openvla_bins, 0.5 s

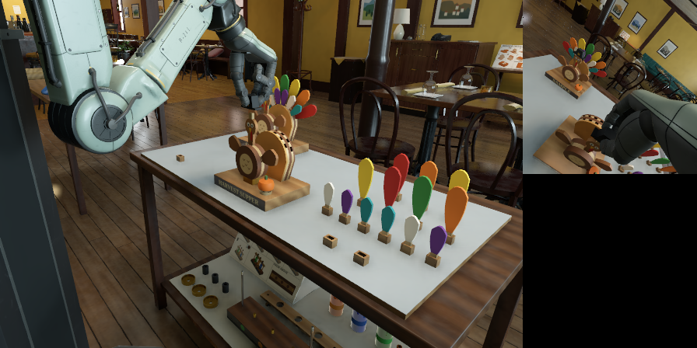R -24 -185 865, 0 92 38, 75 -25 61, 15, tips 19 38 148, 31 73 150, 8 72 149, -14 52 67. Base. Camera 420, 1 -93 -38

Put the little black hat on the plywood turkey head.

129 131 128 128 128 128 0 127 128 128 128 127 128 128 128 128 128 128 128 128 128 128
